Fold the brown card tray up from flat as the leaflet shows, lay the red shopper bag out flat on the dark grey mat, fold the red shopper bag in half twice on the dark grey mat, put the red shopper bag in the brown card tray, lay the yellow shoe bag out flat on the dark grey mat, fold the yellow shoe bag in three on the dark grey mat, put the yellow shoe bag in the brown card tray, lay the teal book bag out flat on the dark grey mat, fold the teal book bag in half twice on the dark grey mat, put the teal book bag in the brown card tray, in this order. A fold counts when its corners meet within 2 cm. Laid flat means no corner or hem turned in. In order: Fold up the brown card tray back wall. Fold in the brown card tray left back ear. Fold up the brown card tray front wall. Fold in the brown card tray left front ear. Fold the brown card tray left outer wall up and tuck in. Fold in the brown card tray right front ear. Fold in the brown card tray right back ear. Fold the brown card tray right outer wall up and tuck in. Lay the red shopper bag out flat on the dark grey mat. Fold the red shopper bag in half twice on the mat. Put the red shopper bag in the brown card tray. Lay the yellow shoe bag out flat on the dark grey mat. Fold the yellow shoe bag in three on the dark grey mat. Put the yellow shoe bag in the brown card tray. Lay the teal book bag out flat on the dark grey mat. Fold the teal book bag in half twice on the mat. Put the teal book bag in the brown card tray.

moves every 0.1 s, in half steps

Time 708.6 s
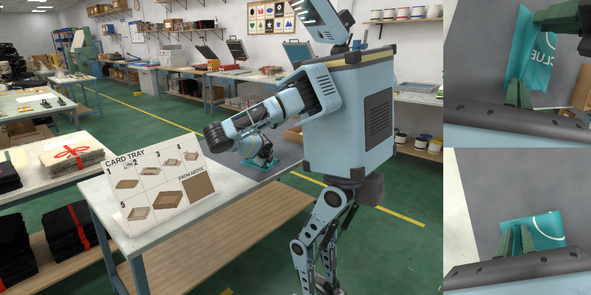C524 R526666585475597503567515573018e611601612 L547665561513581557558447562003e491591477

R487496484500500500511
R487476484
R490450490500500500515
R498426498
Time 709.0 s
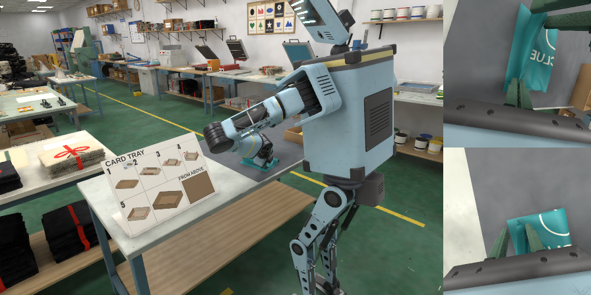C524 R524661583475597503567515573043e608599611 L547665561513581557558447562003e491591477

R503414504
R503438504
R502474500
hold
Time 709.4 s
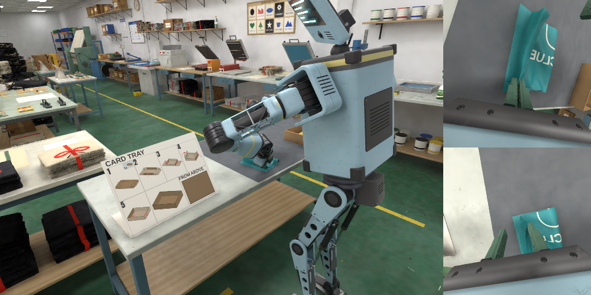C524 R524648583475597503567515573044e608593615 L547665561513581557558447562003e491591477

hold
R509516504480498510497
R520530506460496523500
R526536507454496526497
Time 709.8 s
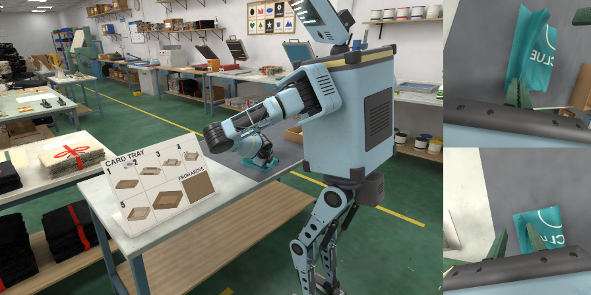C524 R526651583468594489565530570041e616599619 L546665561513581557558447562003e491591477

R521532504460496523500
R508528500473498516500
R497526495487498507500
R490526492496500503500
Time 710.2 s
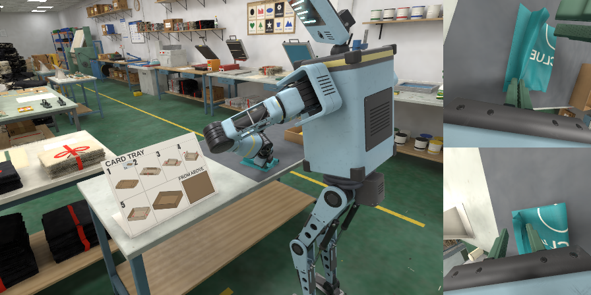C524 R529657584458585470559551563038e626607621 L547665561513581557558447562003e491591477

R488528490
R488526490500500500500
R488524490
R493516495
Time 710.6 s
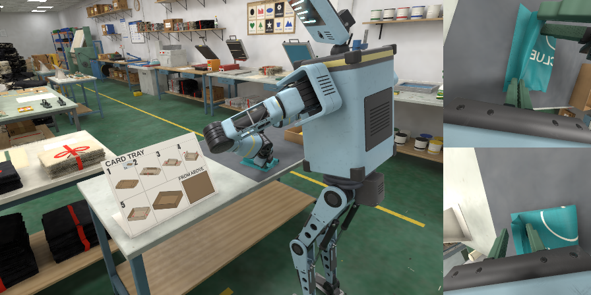C524 R526663582458585469558552563038e624609617 L547665561513581557558447562003e491591477

R498504498
hold
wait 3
R500502500500500500489
R498502498500500500479
